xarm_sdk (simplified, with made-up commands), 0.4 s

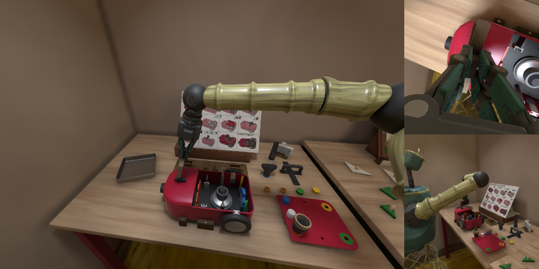R 543 246 264, -6 22 -97, 23 -95 -23, 11. Base. Camera 135 29 627, 81 28 -52, 33 -94 0
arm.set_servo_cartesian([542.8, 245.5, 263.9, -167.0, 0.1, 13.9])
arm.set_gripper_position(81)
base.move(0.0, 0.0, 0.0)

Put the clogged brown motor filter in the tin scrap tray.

arm.set_servo_cartesian([562.8, 343.0, 257.8, -154.2, -0.3, 15.5])
arm.set_gripper_position(53)
base.move(0.1, 0.0, 0.0)
